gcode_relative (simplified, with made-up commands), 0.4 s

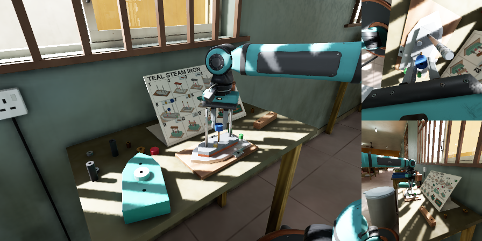R 409 206 116, 1 0 -100, 73 69 1, 27. Camera -101 584 448, 82 -37 -44, -43 -90 -5

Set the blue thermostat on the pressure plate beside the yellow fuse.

G91 G1 X-0.4 Y0.4 Z-28.5 A-0.1 B0.1 C0.0 S22.0
